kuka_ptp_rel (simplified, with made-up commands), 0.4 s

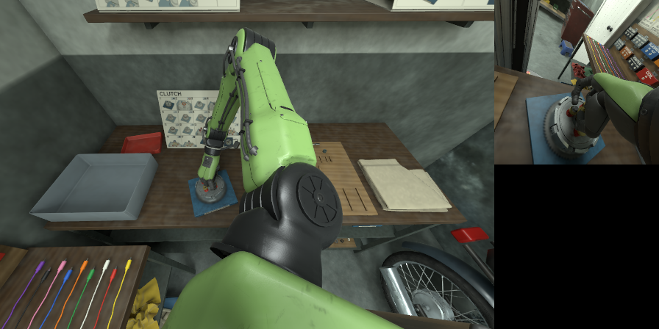R joints -62 122 98 39 41, 355 -343 96, -1 2 -100, -1 100 2, 0, tips 8 36 106, 27 56 108, 6 45 69, -10 42 62. Torso joints 791. Base. Head -66 52. Camera 81 -69 689, 25 -56 -79, -91 -41 0

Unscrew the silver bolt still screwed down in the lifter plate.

PTP_REL {A1 -0.03, A2 0.02, A3 -0.05, A4 0.04, A5 0.00}
GRIP(4.5)
SET_thumb({thumb_x 10.4, thumb_y -1.4, thumb_z -0.3})
SET_index({index_x -9.7, index_y 3.4, index_z 0.3})
